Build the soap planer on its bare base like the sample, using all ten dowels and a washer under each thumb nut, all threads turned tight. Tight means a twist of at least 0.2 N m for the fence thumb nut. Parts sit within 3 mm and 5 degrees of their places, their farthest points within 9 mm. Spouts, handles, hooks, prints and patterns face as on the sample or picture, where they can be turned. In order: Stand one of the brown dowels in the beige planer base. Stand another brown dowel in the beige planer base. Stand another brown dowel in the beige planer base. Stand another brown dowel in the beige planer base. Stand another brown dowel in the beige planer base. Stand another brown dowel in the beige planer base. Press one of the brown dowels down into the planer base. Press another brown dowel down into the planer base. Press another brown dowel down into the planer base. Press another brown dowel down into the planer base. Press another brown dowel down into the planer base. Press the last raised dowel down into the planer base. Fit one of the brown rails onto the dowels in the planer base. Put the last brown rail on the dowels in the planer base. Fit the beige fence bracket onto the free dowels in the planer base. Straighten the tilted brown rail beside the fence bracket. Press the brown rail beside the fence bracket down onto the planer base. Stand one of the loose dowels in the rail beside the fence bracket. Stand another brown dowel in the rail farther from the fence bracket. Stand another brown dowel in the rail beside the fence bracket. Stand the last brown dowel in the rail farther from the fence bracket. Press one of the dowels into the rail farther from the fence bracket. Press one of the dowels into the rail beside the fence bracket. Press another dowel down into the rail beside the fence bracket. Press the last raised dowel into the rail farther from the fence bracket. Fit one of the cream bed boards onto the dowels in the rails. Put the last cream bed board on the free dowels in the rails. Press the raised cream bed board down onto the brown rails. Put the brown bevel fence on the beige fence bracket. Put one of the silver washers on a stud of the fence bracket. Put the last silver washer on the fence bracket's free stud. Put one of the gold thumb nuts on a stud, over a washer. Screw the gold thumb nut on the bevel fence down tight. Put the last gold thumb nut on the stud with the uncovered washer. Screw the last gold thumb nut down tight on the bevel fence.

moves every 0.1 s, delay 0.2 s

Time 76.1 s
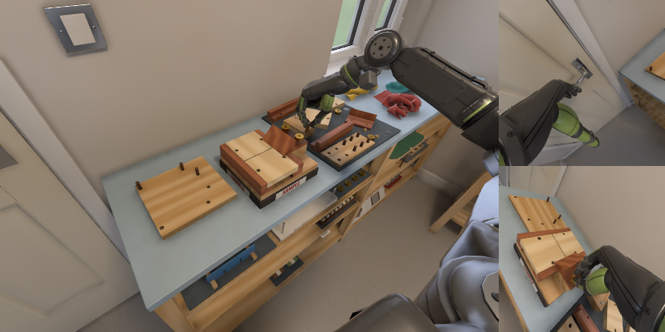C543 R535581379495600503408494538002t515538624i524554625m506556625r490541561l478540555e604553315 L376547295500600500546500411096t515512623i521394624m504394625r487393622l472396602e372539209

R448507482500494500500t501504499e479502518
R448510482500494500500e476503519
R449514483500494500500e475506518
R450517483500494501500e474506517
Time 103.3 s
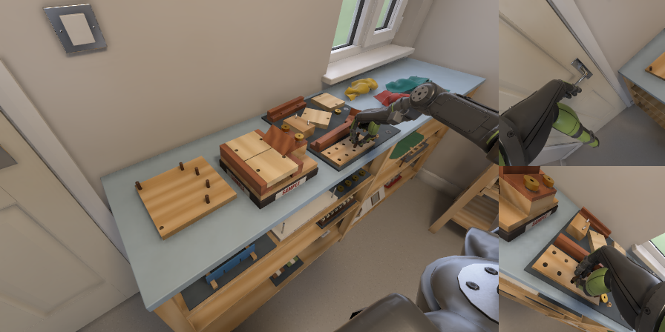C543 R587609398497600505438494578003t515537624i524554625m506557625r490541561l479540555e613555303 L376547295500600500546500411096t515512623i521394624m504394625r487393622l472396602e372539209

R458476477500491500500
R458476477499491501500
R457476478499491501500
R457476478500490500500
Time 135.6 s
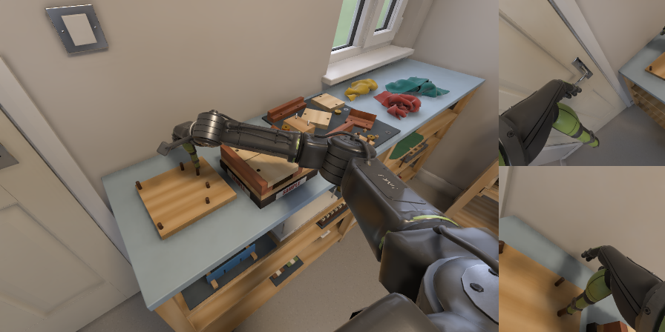C543 R453610383484596522441473576096t512487622i524606624m507606625r490540566l479539559e550575335 L376547295500600501546500411096t515512623i521394624m504394625r487393622l472396602e372539210

hold
R501511498
R501512498
R501513498t506501501
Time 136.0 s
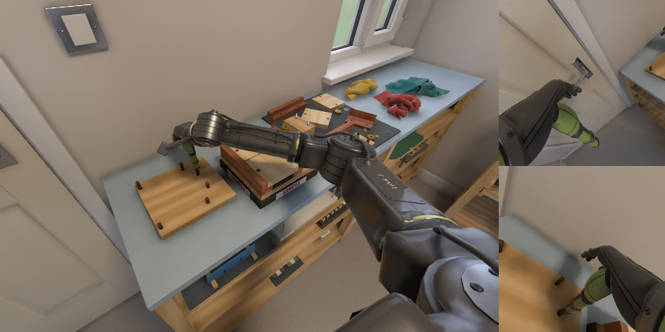C543 R453611383484596522441473576096t515487623i524606624m507606625r490540566l479539559e550575335 L376547295500600501546500411096t515512623i521394624m504394625r487393622l472396602e372539210

R502514499
Rt502501500
hold
Rt500501500
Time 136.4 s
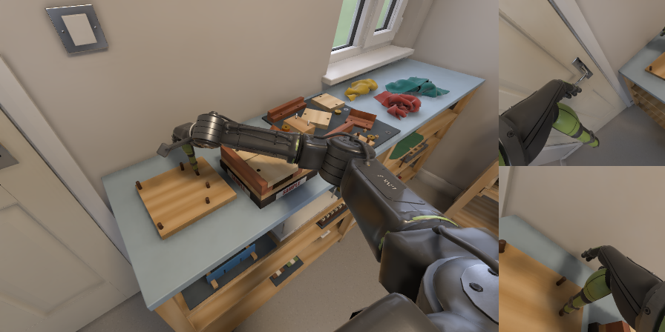C543 R452611383484596522441473576096t518488623i524606624m507606625r490540566l479539559e550576335 L376547295500600501546501411096t515512623i521394624m504394625r487393622l472396602e372539210

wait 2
R503514500
R503517500
R503519500t499500500
R504521501
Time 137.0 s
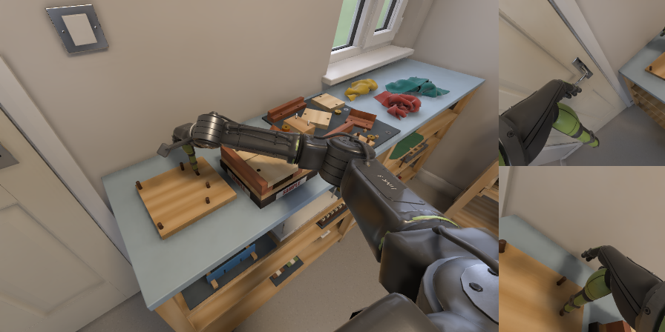C543 R452612383483596522441473576096t518488623i524606624m507606625r490540566l479539559e550576335 L376547295500600501546501411096t515512623i521394624m504394625r487393622l472396602e372539210

R504523501
R505525502t501500499
R505525502
R505524502t502502500
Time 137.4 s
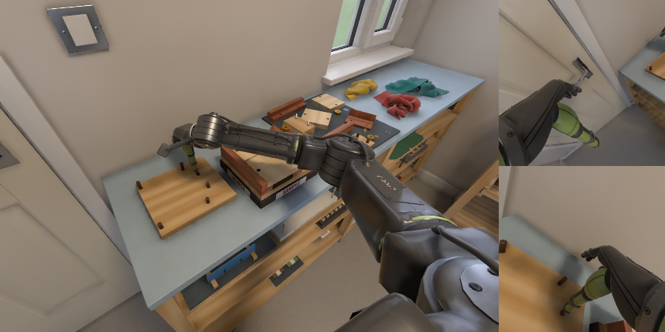C543 R452612383483596521441473576096t517487622i524606624m507606625r490540566l479539559e549576336 L376547295500600501546501411096t515512623i521394624m504394625r487393622l472396602e372539211

Rt503501500
R504519501t501498500
R504515501
R504510501t500499501
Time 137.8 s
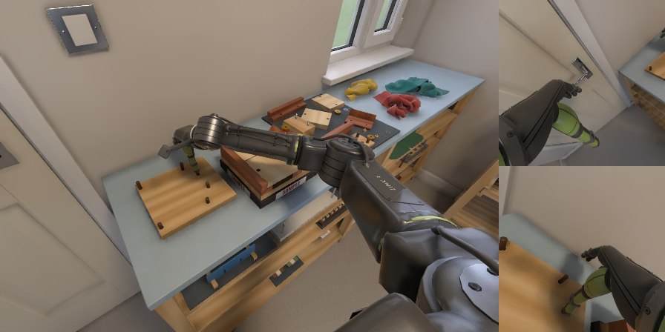C543 R452613383484597520441474577096t518484619i524606624m507606625r490540566l479539559e549577335 L376547295500600501546501411096t515512623i521394624m504394625r487393622l472396602e372539211

R503502502
R502491502t497505502
R501488499
R501486499t497502501e502493502
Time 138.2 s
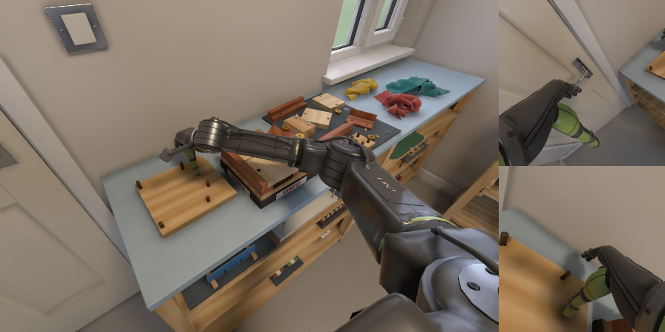C543 R453615382484596522442473577096t518481619i524606624m507606625r490540566l479539559e551577334 L376547295500600500546500411096t515512623i521394624m504394625r487393622l472396602e372539209

R501484499t498503502e501490503
R501483500t498503503
R501488500t499504502
hold
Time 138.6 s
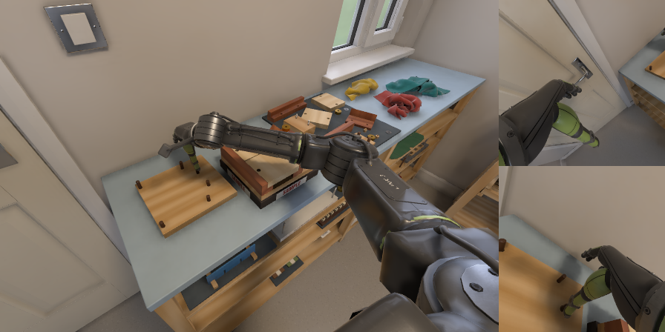C543 R453609383483596523442471576096t516484621i524606624m507606625r490540566l479539559e551574335 L376547294500600500546500411096t515512623i521394624m504394625r487393622l472396602e372539209

Rt500502501
hold
hold
R501493499
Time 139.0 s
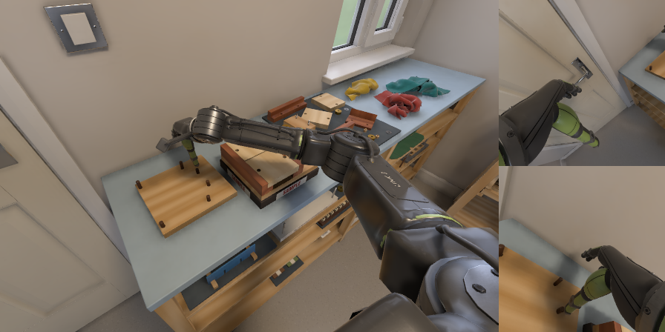C543 R453607383483596523442471576096t515488623i524606624m507606625r490540566l479539559e551573335 L376547294500600500546500411096t515512623i521394624m504394625r487393622l472396602e372539209

R498487501
R489487505500499500500
R480492508
R475495510500499500500
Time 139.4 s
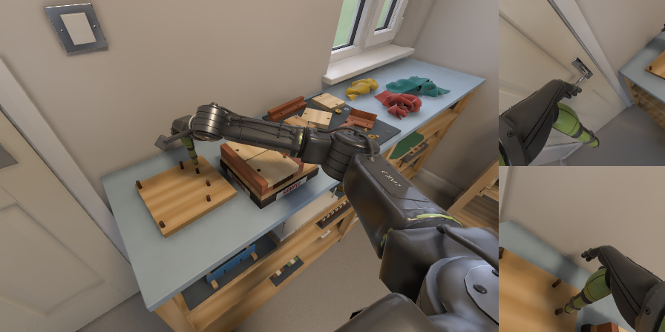C543 R452604383483596523442471576096t515488623i524606624m507606625r490540566l479539559e548572336 L376547294500600500546500411096t515512623i521394624m504394625r487393622l472396602e372539209

R475498511500498500500
R482504509
R490508505
R497508501
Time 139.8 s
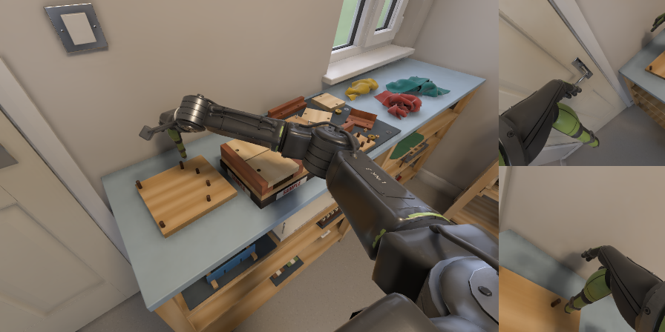C543 R441603388483596522440472575096t515488623i524606624m507606625r490540566l479539559e537570335 L376547294500600500546500411096t515512623i521394624m504394625r487393622l472396602e373539209

R500505500
hold
hold
R501499499
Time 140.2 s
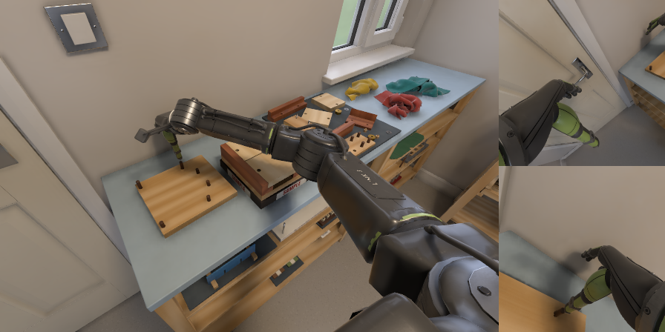C543 R440606389483596522440472575096t515488623i524606624m507606625r490540566l479539559e536572334 L376547294500600500546500411096t515512623i521394624m504394625r487393622l472396602e372539209

hold
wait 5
R502501500
R502504500
R502505500
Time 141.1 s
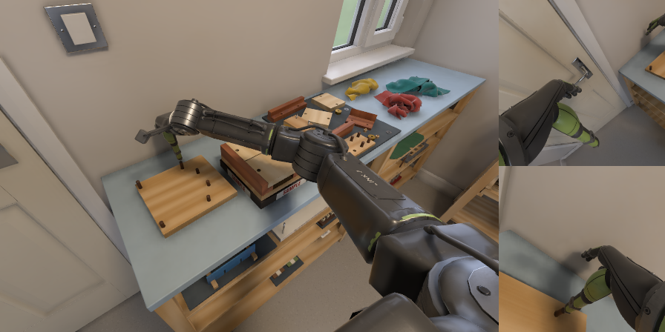C543 R440607388483596522440472575096t515488623i524606624m507606625r490540566l479539559e536572334 L376547294500600500546500411096t515512623i521394624m504394625r487393622l472396602e372539209

R501505500
R501506500
R501506499
R501507499
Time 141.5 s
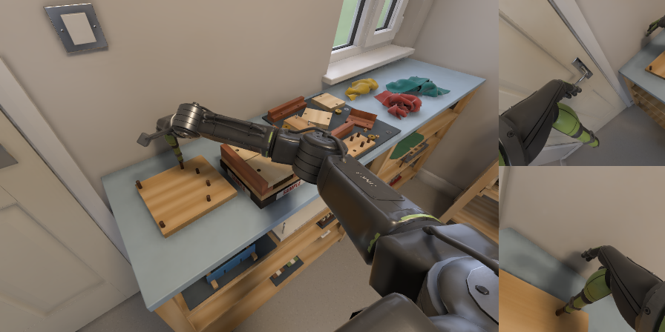C543 R440609389483596522440472575096t515488623i524606624m507606625r490540566l479539559e536573334 L376547294500600500546500411096t515512623i521394624m504394625r487393622l472396602e372539209

R500509500
R500510500
R501511500
R502513500501500501500t503499500
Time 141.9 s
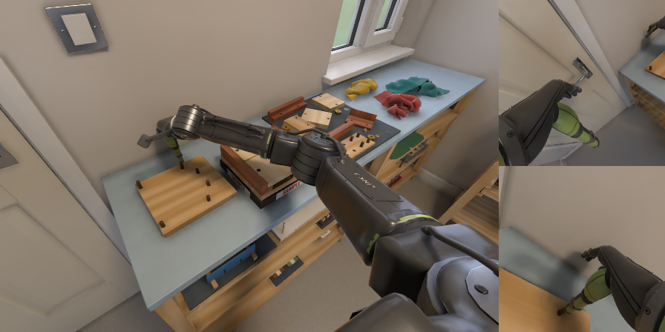C543 R439610389483596522440472575096t513488623i524606624m507606625r490540566l479539559e535574334 L376547295500600501546500411096t515512623i521394624m504394625r487393622l472396602e372539210

R502514500
Rt505499500
hold
Rt506500500
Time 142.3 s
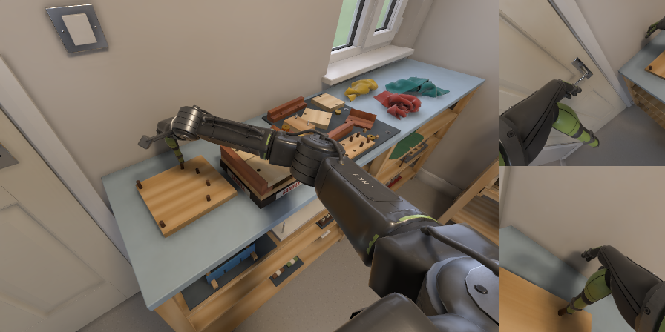C543 R439611389483596521439473575096t513488623i524606624m507606625r490540566l479539559e534574334 L376547295500600501546500411096t515512623i521394624m504394625r487393622l472396602e372539210

hold
Rt506500500
R501513499t507500501
R501515499t508500501
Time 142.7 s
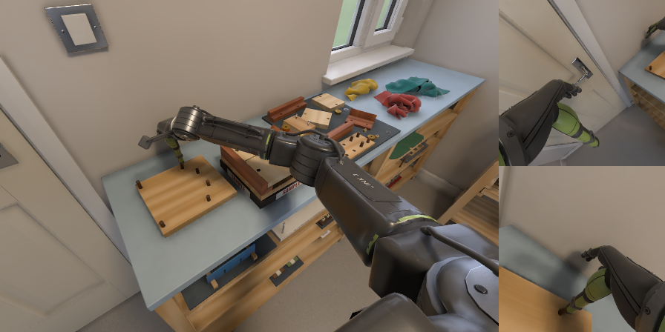C543 R439611389483596521439473575096t514487622i524606624m507606625r490540566l479539559e534574334 L376547295500600501546500411096t515512623i521394624m504394625r487393622l472396602e372539210

R502516499t507501501
R502518499e503508498
R502519500e502506499
R502520500e502509498
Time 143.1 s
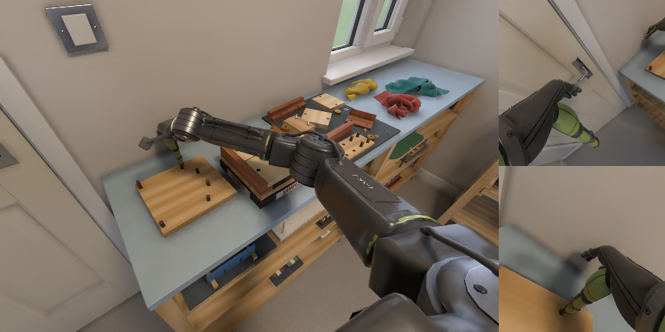C543 R439612389483596521439473574096t515487623i524606624m507606625r490540566l479539559e534574334 L376547295500600501546501411096t515512623i521394624m504394625r487393622l472396602e372539210

R502520501e502512497
R502520501t505502501
hold
Rt506502501
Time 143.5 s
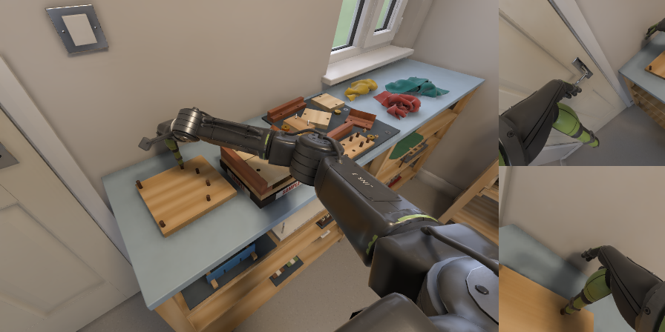C543 R439613390483596521439473575096t515487623i524606624m507606625r490540566l479539559e534574335 L376547295500600501546501411096t515512623i521394624m504394625r487393622l472396602e372539211

R503516501
R503511501t506502501
R502507501
R501503501
R501499500
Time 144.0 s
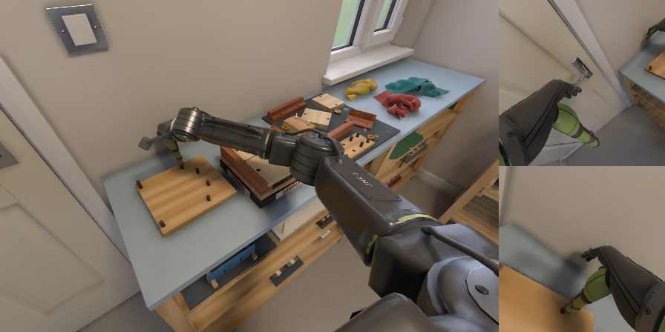C543 R439612389484597520439474575096t516488623i524606624m507606625r490540566l479539559e534573335 L376547295500600501546500411096t515512623i521394624m504394625r487393622l472396602e372539210

R501494499
R501488499
R501483499t500501500
R501487499t496499500
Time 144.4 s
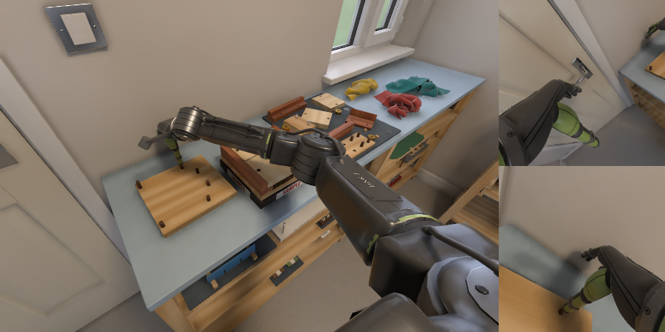C543 R439611389483596522439473575096t520488623i524606624m507606625r490540566l479539559e535573334 L376547295500600500546500411096t515512623i521394624m504394625r487393622l472396602e372539209

Rt495499499
hold
hold
R502499500
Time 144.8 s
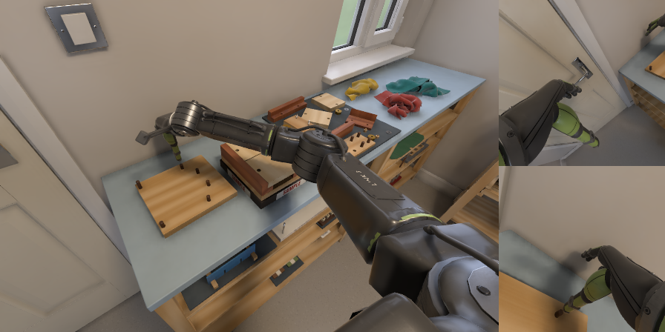C543 R439607389482596523440471574096t516488623i524606624m507606625r490540566l479539559e536572334 L376547294500600501546500411096t515512623i521394624m504394625r487393622l472396602e372539209

hold
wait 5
R501498499
R499492497
R496486493
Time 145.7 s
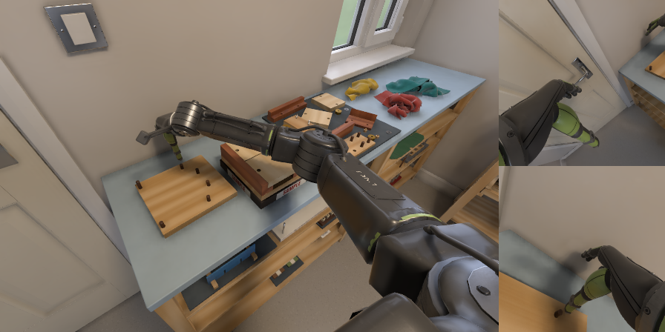C543 R439607389482596523440471574096t515488623i524606624m507606625r490540566l479539559e536572334 L376547294500600500546500411096t515512623i521394624m504394625r487393622l472396602e372539209

R489487484
R480492475
R470496469e475497495
R465498468
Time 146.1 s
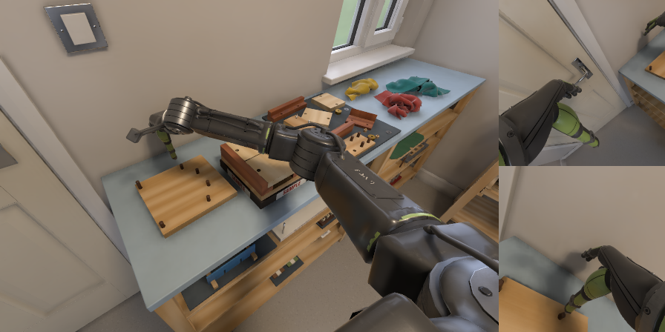C543 R434603383482596523440471574096t515488623i524606624m507606625r490540566l479539559e532571334 L376547294500600500546500411096t515512623i521394624m504394625r487393622l472396602e372539209

R464498472
R467500477
R475503484
R485507490
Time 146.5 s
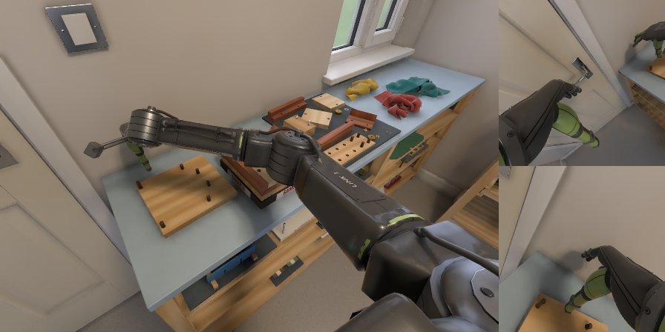C543 R417603370482596523440471574096t515488623i524606624m507606625r490540566l479539559e519570330 L376548294500600500546500411096t515512623i521394624m504394625r487393622l472396602e373539209

R494509496
R499507498
hold
hold
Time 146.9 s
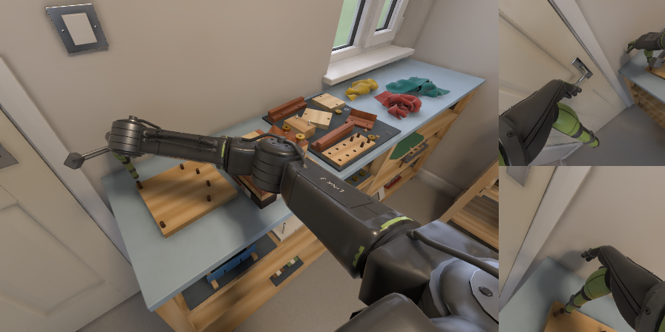C543 R414606368482596523440471575096t515488623i524606624m507606625r490540566l479539559e515572328 L376548294500600500546500411096t515512623i521394624m504394625r487393622l472396602e373539209

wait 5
R501499500
hold
hold
hold
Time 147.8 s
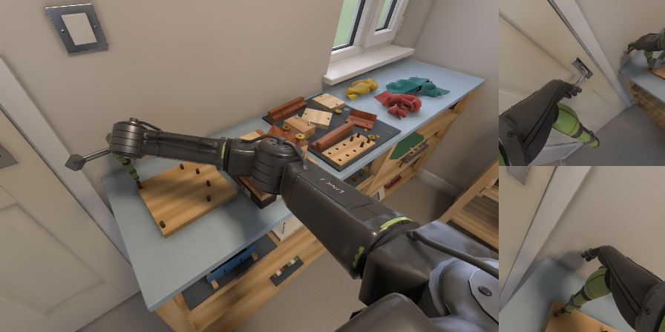C543 R414607368482596523440471574096t515488623i524606624m507606625r490540566l479539559e514572328 L376548294500600500546500411096t515512623i521394624m504394625r487393622l472396602e373539209

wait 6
R502501500
R502503500
R502505500
R501505500
R501506500
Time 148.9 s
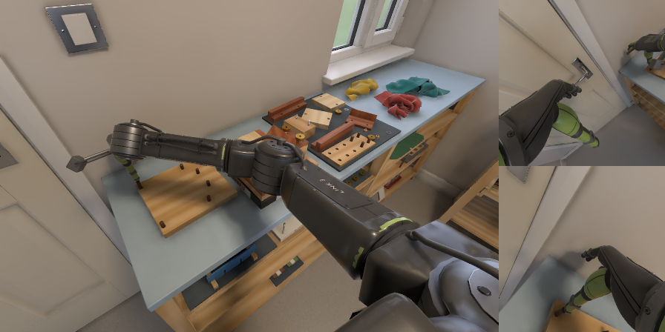C543 R414608368482596523440471574096t515488623i524606624m507606625r490540566l479539559e515573327 L376548294500600500546500411096t515512623i521394624m504394625r487393622l472396602e373539209

R500506499
R500506499
R501508500
R501510501500500500500
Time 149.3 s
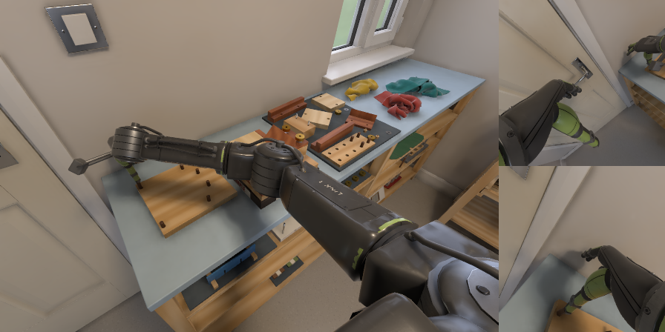C543 R414610369482596523440471574096t514488622i524606624m507606625r490540566l479539559e514574327 L376547295500600501546501411096t515512623i521394624m504394625r487393622l472396602e372539210

R501512500
R502513500t503501500
R502515500e501506499
Re502504500
